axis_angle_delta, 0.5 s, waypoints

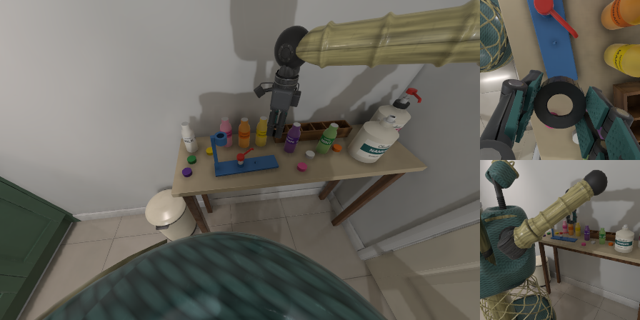R 578 151 194, -1 0 -100, 99 17 -1, 49. Base. Camera 119 38 536, 58 32 -75, 49 -87 0

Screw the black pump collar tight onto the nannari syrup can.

position: 6.2 -8.3 6.7; rotation: -0.06 0.00 -1.00 6.8; gripper: 4.0
base: 0.0 0.0 0.0
